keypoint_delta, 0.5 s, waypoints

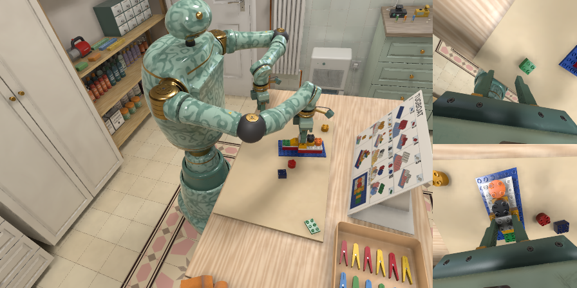R 266 752 800, 1 100 0, -15 0 -99, 30. L 120 748 1005, 0 100 -1, 13 -1 -99, 46. Base. Camera 834, -9 68 73, 99 13 0

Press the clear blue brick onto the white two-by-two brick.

R501500499502499517497499486 L502500499499500501499500501 B500500500
